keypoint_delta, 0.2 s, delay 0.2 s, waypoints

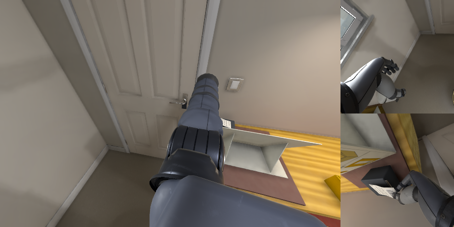R 342 610 639, 97 7 22, -8 100 3, 0, tips 15 39 124, 17 50 125, 6 43 68, -10 40 60, -21 39 55. L -407 529 -90, -1 100 -8, 76 -5 -65, 58, tips 15 -10 124, 21 -83 125, 4 -83 125, -13 -83 122, -28 -86 109. Base. Head -72 40. Camera 1552, 0 64 77, 100 0 0

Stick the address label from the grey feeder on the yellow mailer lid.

R475465503501498499500507499t501508498i501493497m500501496r500501498l501501499 L500500500503500497496501503t500500500i500500500m500500500r500500500l500500500 B500500500
